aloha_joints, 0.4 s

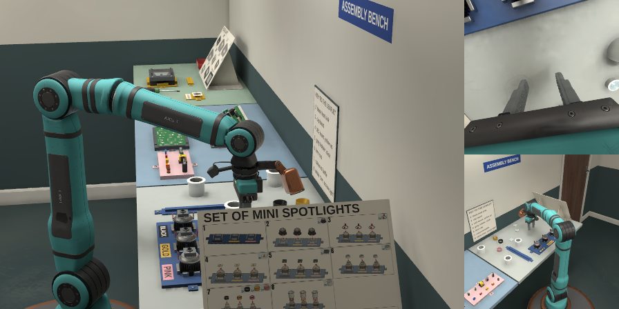R joints 32 -6 108 0 78 -28, 509 -287 86, -1 -1 -100, 8 100 -1, 50. Base. Camera 118 -1952 858, 20 92 -33, 98 -21 -1
[0.566, -0.101, 1.890, -0.009, 1.353, -0.487, 0.45, 0.000, 0.000, 0.000]

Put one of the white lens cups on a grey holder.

[0.361, -0.067, 1.898, 0.000, 1.309, -0.285, 0.45, 0.000, 0.000, 0.000]
